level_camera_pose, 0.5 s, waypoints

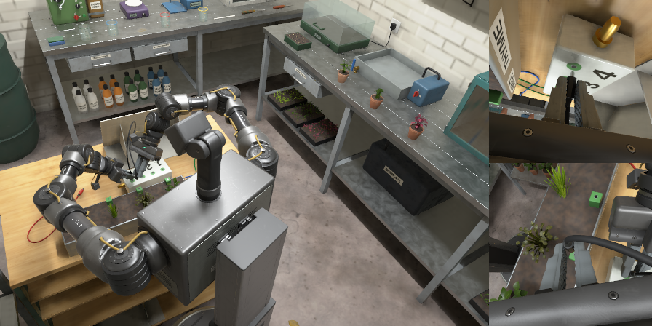R -332 1067 1017, -33 76 -55, -86 0 51, 12. L -394 1167 1095, 51 76 42, -64 0 77, 12. Base. Camera 1257, 5 69 72, 100 -7 0
R417767504467576445414500551012 L402792524551576542436500577012 B500500500

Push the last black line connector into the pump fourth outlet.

R417767504467576445414500551000 L401794524551575542437500578000
